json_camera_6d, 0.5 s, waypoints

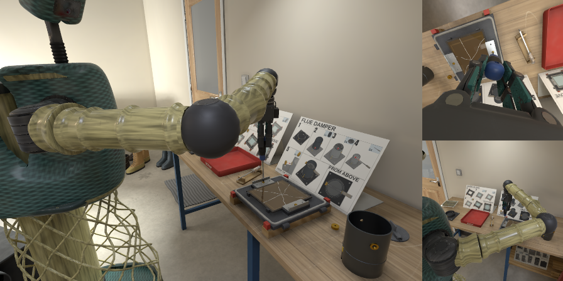R 209 1 932, 5 94 33, 12 -34 93, 31. Base. Camera 568, -6 -94 -33
{"arm": {"position": [0.209, 0.001, 0.932], "rotation": [-0.991, 0.006, 0.134, 0.124, -0.335, 0.934], "gripper": 0.031}, "base": [0.000, 0.000, 0.000]}

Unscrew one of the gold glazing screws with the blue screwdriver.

{"arm": {"position": [0.210, 0.003, 0.933], "rotation": [-0.682, 0.277, -0.677, -0.729, -0.191, 0.657], "gripper": 0.022}, "base": [0.000, 0.000, 0.000]}
